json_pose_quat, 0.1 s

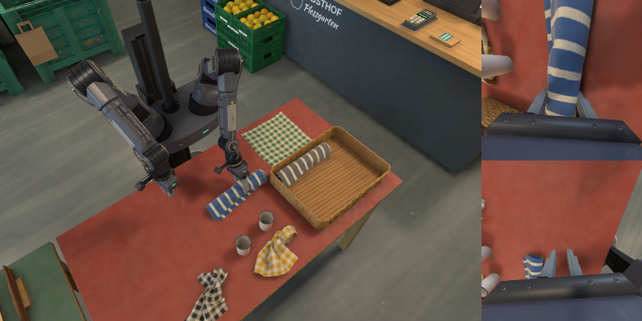R 419 -267 171, 1 0 -100, -97 -25 -1, 20. L 506 24 33, 40 0 -91, -91 2 -40, 53. Base. Camera 1085 -428 1216, -47 36 -80, 62 78 -1
{"right": {"position": [0.419, -0.267, 0.171], "rotation": [0.002, -0.789, 0.614, -0.002], "gripper": 0.020}, "left": {"position": [0.506, 0.024, 0.033], "rotation": [0.146, -0.686, 0.698, -0.146], "gripper": 0.053}, "base": [0.000, 0.000, 0.000]}

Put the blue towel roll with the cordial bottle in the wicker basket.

{"right": {"position": [0.419, -0.267, 0.172]}, "left": {"position": [0.509, 0.025, 0.030], "rotation": [0.137, -0.691, 0.696, -0.139], "gripper": 0.043}}
